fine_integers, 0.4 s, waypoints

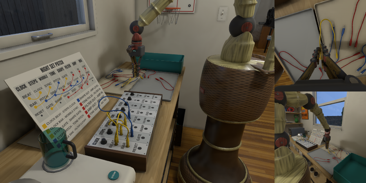R 605 -101 926, 1 0 -100, 83 -55 1, 3. Base. Camera 687 1012 1318, -7 -90 -42, -100 8 0
60500,-10138,92639,27600,14858,71,271,0,0,0

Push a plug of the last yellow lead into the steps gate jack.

56325,-7791,88066,27666,14893,7,0,4,3,2
